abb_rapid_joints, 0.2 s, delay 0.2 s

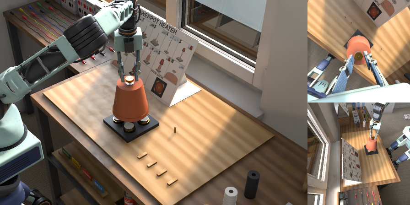R joints 53 52 76 98 -53 74 -18, 528 -38 249, 0 0 -100, 80 -60 1, 38. Torso joints 356. Base. Camera -378 -1082 1217, 55 56 -62, 71 -70 0
MoveAbsJ [53.0,52.2,76.2,98.2,-53.3,74.0,-18.0], vmax, fine, tool0;
g_MoveTo 38.3;
Set_torso [356.1];
Set_base [0.0,0.0,0.0];

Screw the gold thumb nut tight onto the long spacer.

MoveAbsJ [54.2,59.8,83.4,97.9,-60.6,80.5,-63.6], vmax, fine, tool0;
Set_torso [357.6];
